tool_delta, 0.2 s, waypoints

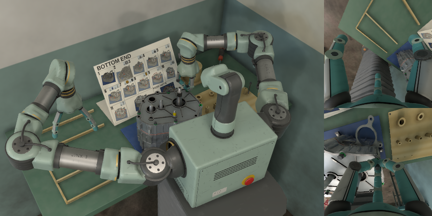R 120 1094 1242, 4 100 1, 98 -4 -17, 0, tips 0 -8 145, 4 3 145, -7 4 146. L -316 983 916, 0 100 0, -24 0 97, 142, tips 0 82 146, 71 -41 147, -71 -41 147. Base. Camera 1295, 0 70 71, 100 0 0

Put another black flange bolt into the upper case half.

R500500505500500500500t500506497i494496496m508495495 Lt500500500i500500500m500500500 B500500500
